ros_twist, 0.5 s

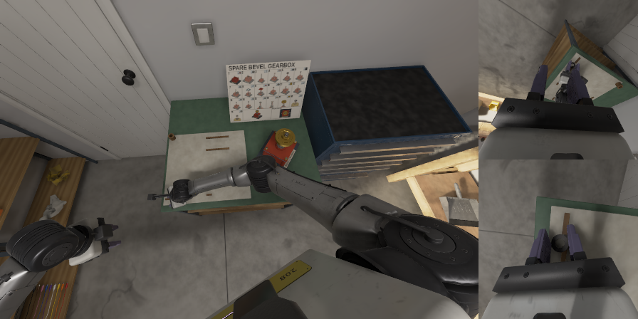R 452 201 853, 16 52 -84, 98 -14 10, 31. L 360 330 1098, 0 0 -100, 100 -4 0, 36. Base. Head -28 68. Camera 210 -27 1629, 33 -18 -93, -47 -88 0

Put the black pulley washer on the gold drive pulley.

right_twist: {linear: {x: -0.008, y: -0.120, z: 0.117}, angular: {x: 0.07, y: 0.04, z: 0.22}}
right_gripper: {position: 0.021}
left_twist: {linear: {x: 0.000, y: 0.000, z: 0.000}, angular: {x: 0.00, y: 0.00, z: 0.00}}
left_gripper: {position: 0.036}
cmd_vel: {linear: {x: 0.000, y: 0.000}, angular: {z: 0.000}}
head: {pan: 0.00, tilt: 0.00}
